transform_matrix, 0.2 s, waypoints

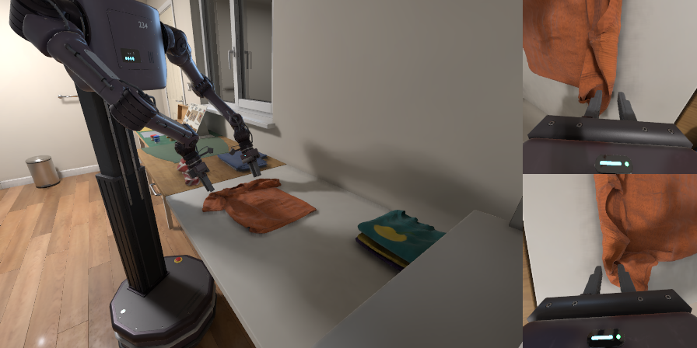R 266 130 845, 44 9 -89, 80 -49 34, 28. L 387 357 846, 45 -15 -88, -75 46 -47, 28. Base. Camera 863 -622 1305, -39 84 -39, 91 41 -1
right matrix: 0.412 0.798 0.439 0.266 0.865 -0.494 0.085 0.130 0.285 0.345 -0.894 0.845; gripper: 0.028
left matrix: -0.476 -0.755 0.451 0.387 -0.874 0.462 -0.149 0.357 -0.096 -0.465 -0.880 0.846; gripper: 0.028
base: 0.000 0.000 0.000

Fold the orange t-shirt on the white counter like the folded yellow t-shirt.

right matrix: 0.442 0.824 0.355 0.263 0.853 -0.508 0.116 0.129 0.276 0.251 -0.928 0.885
left matrix: -0.483 -0.788 0.381 0.373 -0.870 0.483 -0.104 0.362 -0.102 -0.382 -0.919 0.884
base: 0.000 0.000 0.001
